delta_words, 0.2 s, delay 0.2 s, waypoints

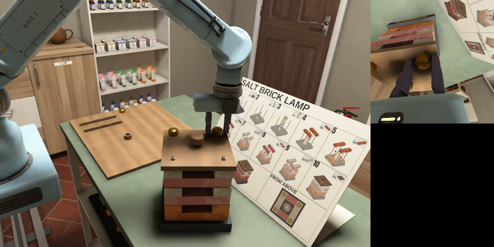R 102 335 625, 0 100 0, 100 0 7, 33. Base. Camera 544, 1 46 89, 100 -2 0

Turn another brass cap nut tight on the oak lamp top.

R left 7 away 12 ccw 53 B500500500
